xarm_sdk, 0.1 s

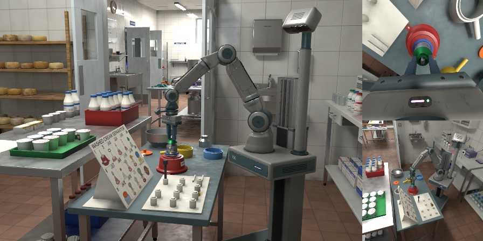R 464 -225 181, 0 0 -100, 25 -97 0, 30. Base. Camera 1249 1441 609, -44 -88 -18, -89 45 0
arm.set_servo_cartesian([463.7, -225.3, 180.5, -179.9, 0.1, 14.4])
arm.set_gripper_position(236)
base.move(0.0, 0.0, 0.0)

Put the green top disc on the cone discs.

arm.set_servo_cartesian([463.8, -225.2, 170.1, -179.9, 0.1, 14.5])
arm.set_gripper_position(190)
base.move(-0.1, 0.0, 0.0)
